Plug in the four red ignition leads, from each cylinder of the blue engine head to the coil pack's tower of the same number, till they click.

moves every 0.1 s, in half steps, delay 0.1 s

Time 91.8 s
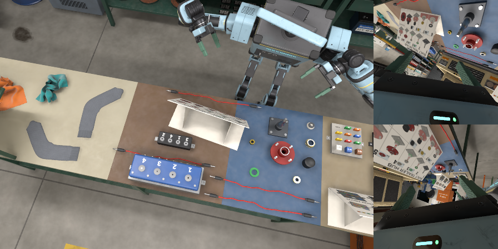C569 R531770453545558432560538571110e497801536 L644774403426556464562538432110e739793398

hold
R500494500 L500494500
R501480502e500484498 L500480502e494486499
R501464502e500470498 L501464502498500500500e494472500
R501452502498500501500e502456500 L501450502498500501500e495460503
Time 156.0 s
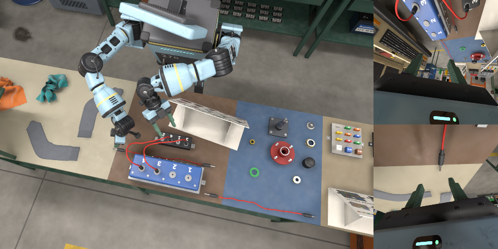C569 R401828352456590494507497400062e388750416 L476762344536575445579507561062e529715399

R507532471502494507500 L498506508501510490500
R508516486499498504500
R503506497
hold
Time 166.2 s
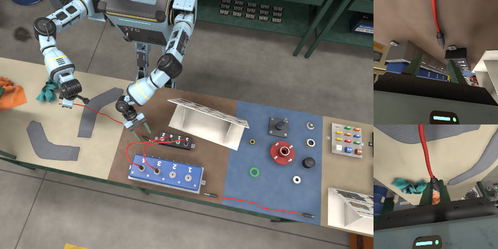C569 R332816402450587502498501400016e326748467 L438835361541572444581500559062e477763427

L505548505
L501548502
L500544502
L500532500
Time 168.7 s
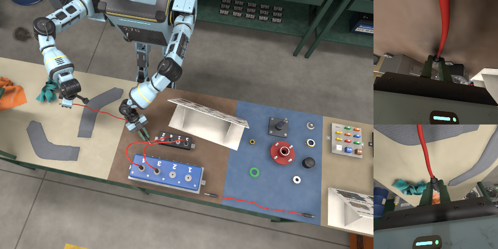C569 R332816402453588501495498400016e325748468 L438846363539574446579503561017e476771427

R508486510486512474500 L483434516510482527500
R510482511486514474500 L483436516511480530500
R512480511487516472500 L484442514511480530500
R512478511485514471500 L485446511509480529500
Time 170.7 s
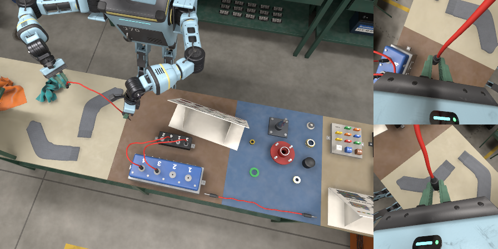C569 R343788415537578450432486428016e293754511 L421788374459589480494520598017e506751427

R509468515484512473500 L484454504509480529500
R507468512485514471500 L484452504510480532500
R507468512487514472500 L486454505510482532500
R507470512488512476500 L487460503508484527500
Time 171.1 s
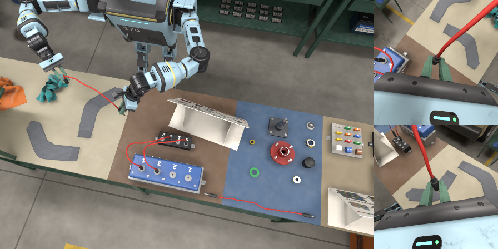C569 R345782418546563438423493437016e290758521 L417778375443579478476509597017e511752427

R504474509488510481500 L489464501507486522500
R502480507492508483500 L491472502506490518500
R503486505493506488500 L495482503505492514500
R501494502 L498492500
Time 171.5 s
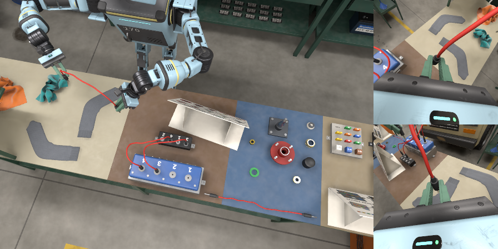C569 R346776420549552430418500443016e289760528 L415771375433571476466500594017e515753428

hold
R500500500
L500500500
hold
L500500500500500502500
L500500500
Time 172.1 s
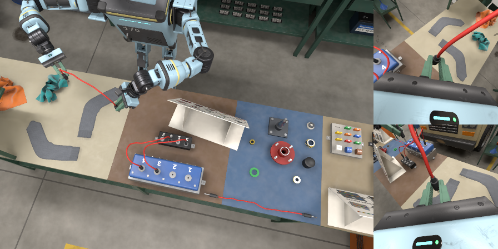C569 R346776420549550429418500443016e289760529 L415771375433570476465499594017e515753428

Le503488503
Le503472505
Le506462510
Le502462509
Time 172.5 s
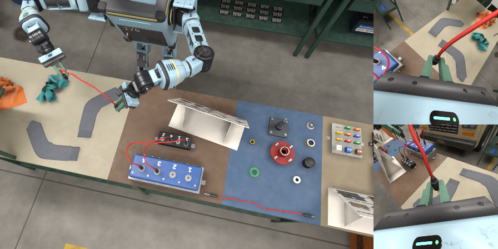C569 R346776420549550429418500443016e289761529 L415770375432569476465499594017e516750429

Le503456513
Le499458512
Le495454513
Le495458513
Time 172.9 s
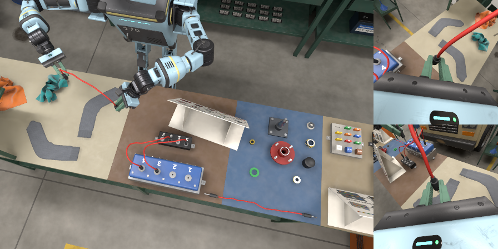C569 R346776420549550429418500443016e289761529 L415770375432569475465499594017e516741431

Re500496500 Le492460514
L502502499e490462514
Le491472510
hold
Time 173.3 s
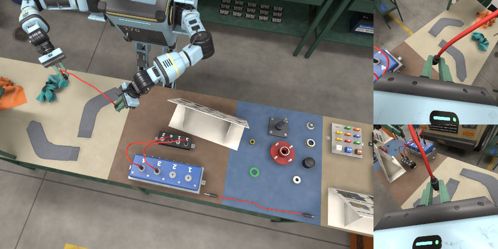C569 R346776420549550429418500443016e289760529 L415771375432569476465499594017e515732434

hold
hold
B500501500
B501503500
B503506500
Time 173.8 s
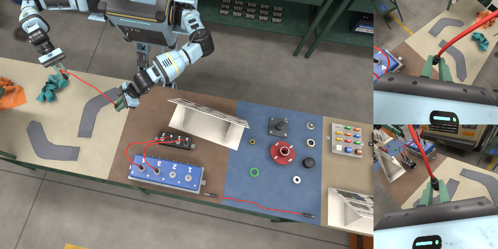C569 R346776420549550429418500443016e289760529 L415771375432569476466499594017e514731435

B505510500
B506513500
B507516500
B509519500
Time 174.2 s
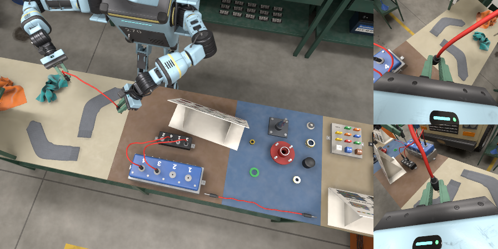C569 R349776417549550429418500443016e293760527 L418771372432569476466499594017e518731432

B510522500
B511524501
B512527501
B514529500
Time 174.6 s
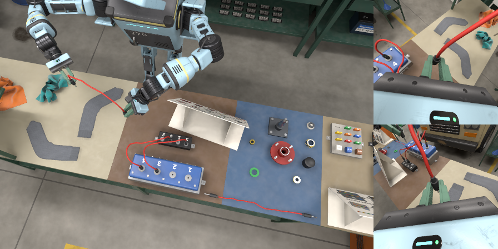C569 R358776411549550429418500443016e301760520 L427771366432569476465499594017e526731426

B515531500
B515533500
B515535501
B516536501
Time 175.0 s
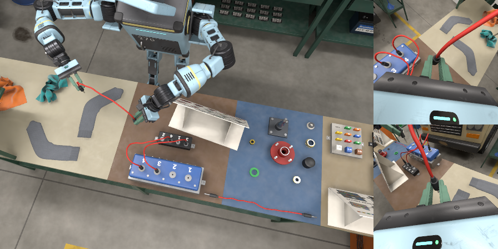C569 R370776402549550429418500443016e313760511 L439771357432569476465499594017e538731417

B517537500
B518538500
B518539501
B518539501
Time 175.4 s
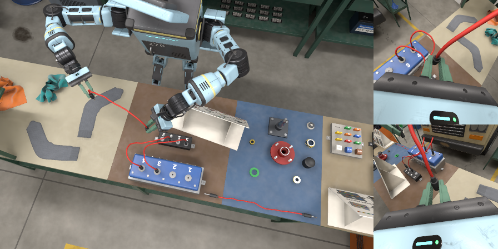C569 R384776391549550429418500443016e328760500 L454770347432569475465499594017e553731407

B518539500
B517538500
B517538500
B517537501
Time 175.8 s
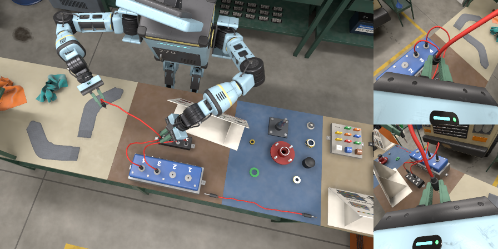C569 R400776380549550429418500443016e343760489 L469771335432569475465499594017e568731396

B517536501
B516534500
B515533500
B514531500
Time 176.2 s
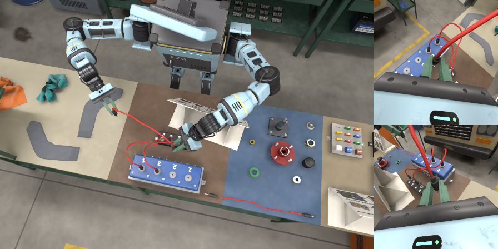C569 R414776369550550429418500443016e357760478 L484771325432569475465499594017e583731385

B513529501
B512526501
B511523500
B510521500
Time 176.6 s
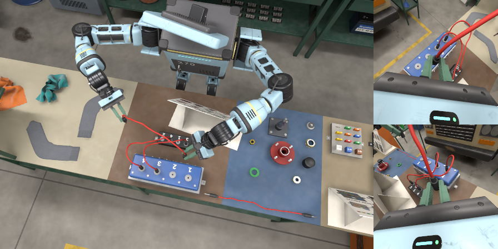C569 R426776361550550429418500443016e368760470 L496771317432569475465499594017e594731377

B508518500
B507516500
B506513500
B504509500
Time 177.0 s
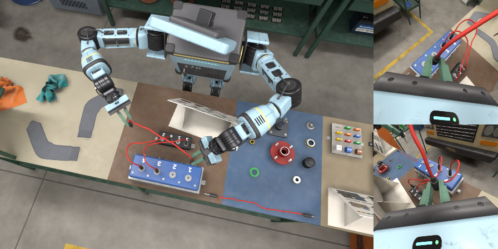C569 R433776356550550429418500443016e376760465 L503771311432569475465499594017e601731372

B502505500
hold
hold
hold
